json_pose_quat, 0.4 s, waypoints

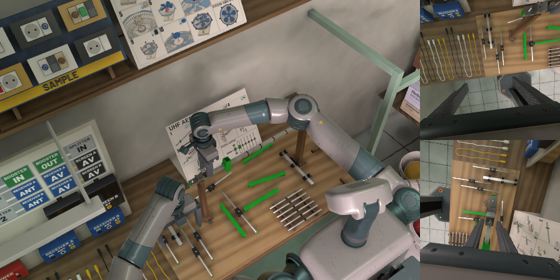R 636 137 320, 0 0 -100, 100 0 0, 36. L 433 360 368, 0 0 -100, 0 -100 0, 128. Base. Camera -242 569 1666, 57 -30 -77, -53 -85 -6
{"right": {"position": [0.636, 0.137, 0.320], "rotation": [0.001, 0.708, 0.707, 0.001], "gripper": 0.036}, "left": {"position": [0.433, 0.360, 0.368], "rotation": [0.000, 1.000, 0.000, -0.002], "gripper": 0.128}, "base": [0.000, 0.000, 0.000]}

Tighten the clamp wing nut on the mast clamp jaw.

{"right": {"rotation": [0.001, 0.726, 0.688, 0.000], "gripper": 0.000}}
